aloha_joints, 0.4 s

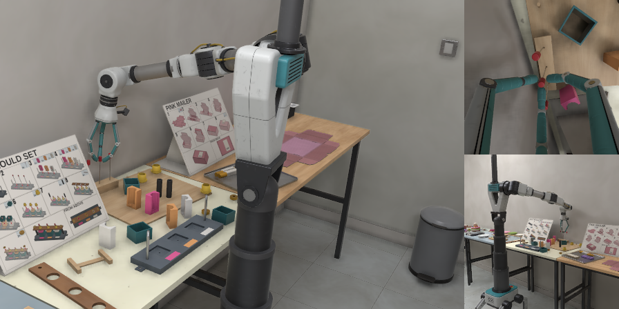R joints 72 38 -88 42 -91 66 56, 705 -344 937, 12 5 -99, -61 79 -4, 17, tips 0 -15 199, 14 8 199, -12 7 200. Torso joints 541. Base. Camera -386 1265 1705, 32 -88 -35, -92 -38 9
[1.257, 0.661, -1.544, 0.737, -1.582, 1.146, 0.979, 0.10, 0.000, -0.015, 0.199, 0.014, 0.008, 0.199, -0.012, 0.007, 0.200, 0.541, 0.000, 0.000, 0.000]

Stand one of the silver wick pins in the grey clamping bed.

[1.257, 0.662, -1.544, 0.737, -1.582, 1.145, 0.979, 0.04, 0.000, -0.010, 0.198, 0.009, 0.005, 0.198, -0.006, 0.004, 0.198, 0.541, 0.000, 0.000, 0.000]
